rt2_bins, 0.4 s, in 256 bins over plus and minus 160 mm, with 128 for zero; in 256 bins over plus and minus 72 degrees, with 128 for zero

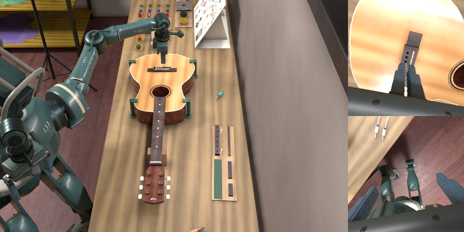R 324 -139 1152, 0 0 -100, 0 -100 0, 110. L 78 760 947, -1 0 -100, 59 -80 -1, 6. Base. Camera 1122 -474 2132, -45 56 -69, 79 61 -2

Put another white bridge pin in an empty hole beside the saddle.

0 128 128 128 128 128 128 0 127 128 126 128 128 128 240 128 128 128
